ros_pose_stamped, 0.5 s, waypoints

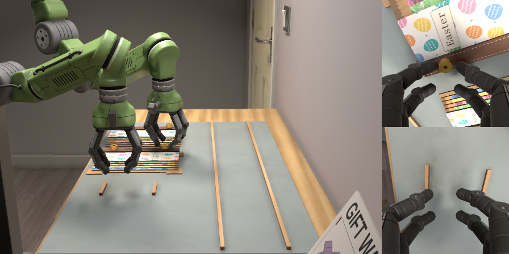R 452 -263 884, 0 0 -100, 96 28 0, 32, tips 18 -24 147, 18 24 146, -18 23 146, -18 -23 146. L 500 10 853, 2 10 -100, -98 18 0, 27, tips 19 22 146, 18 -22 147, -18 -22 146, -18 22 146. Base. Camera 814 -1230 1289, -19 94 -30, 98 19 -1
right_pose: {position: {x: 0.4516, y: -0.2628, z: 0.8839}, orientation: {x: 0.600, y: 0.800, z: -0.002, w: 0.001}}
right_gripper: {position: 0.0316}
right_thumb: {thumb_x: 0.0184, thumb_y: -0.0241, thumb_z: 0.1469}
right_index: {index_x: 0.0184, index_y: 0.0235, index_z: 0.1461}
right_middle: {middle_x: -0.0184, middle_y: 0.0234, middle_z: 0.1462}
right_ring: {ring_x: -0.0184, ring_y: -0.0234, ring_z: 0.1463}
left_pose: {position: {x: 0.5003, y: 0.0100, z: 0.8529}, orientation: {x: -0.639, y: 0.768, z: 0.032, w: 0.037}}
left_gripper: {position: 0.0275}
left_thumb: {thumb_x: 0.0188, thumb_y: 0.0217, thumb_z: 0.1464}
left_index: {index_x: 0.0184, index_y: -0.0218, index_z: 0.1467}
left_middle: {middle_x: -0.0184, middle_y: -0.0217, middle_z: 0.1462}
left_ring: {ring_x: -0.0184, ring_y: 0.0216, ring_z: 0.1464}
base: {forward: 0.0000, left: 0.0000, turn_left: 0.000}

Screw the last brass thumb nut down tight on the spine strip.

right_pose: {position: {x: 0.4515, y: -0.2626, z: 0.8838}, orientation: {x: 0.600, y: 0.800, z: -0.002, w: 0.001}}
right_gripper: {position: 0.0315}
right_thumb: {thumb_x: 0.0184, thumb_y: -0.0245, thumb_z: 0.1465}
right_index: {index_x: 0.0184, index_y: 0.0232, index_z: 0.1459}
right_middle: {middle_x: -0.0184, middle_y: 0.0235, middle_z: 0.1461}
right_ring: {ring_x: -0.0184, ring_y: -0.0231, ring_z: 0.1463}
left_pose: {position: {x: 0.4942, y: 0.0105, z: 0.8501}, orientation: {x: -0.754, y: 0.655, z: 0.038, w: 0.031}}
left_gripper: {position: 0.0276}
left_thumb: {thumb_x: 0.0188, thumb_y: 0.0222, thumb_z: 0.1464}
left_index: {index_x: 0.0184, index_y: -0.0216, index_z: 0.1468}
left_middle: {middle_x: -0.0184, middle_y: -0.0213, middle_z: 0.1463}
left_ring: {ring_x: -0.0184, ring_y: 0.0217, ring_z: 0.1460}
base: {forward: 0.0000, left: 0.0001, turn_left: 0.000}
